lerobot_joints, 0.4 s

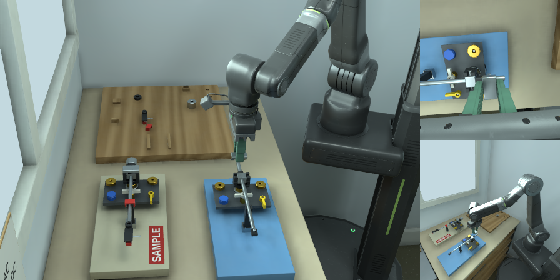R joints -67 36 80 0 64 47, 321 449 142, 1 -1 -100, 35 -94 1, 21. Torso joints 462. Base. Camera 162 1512 888, 18 -81 -55, -97 -24 4
{"j1.pos": -67.2, "j2.pos": 36.1, "j3.pos": 80.0, "j4.pos": -0.5, "j5.pos": 64.1, "j6.pos": 47.1, "grip.pos": 19, "t1.pos": 462.2, "forward.pos": 0.0, "left.pos": 0.0, "turn_left.pos": 0.0}

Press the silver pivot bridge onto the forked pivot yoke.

{"j1.pos": -70.0, "j2.pos": 37.8, "j3.pos": 75.5, "j4.pos": -0.2, "j5.pos": 66.7, "j6.pos": 50.4, "grip.pos": 0, "t1.pos": 462.2, "forward.pos": -0.1, "left.pos": 0.0, "turn_left.pos": 0.0}
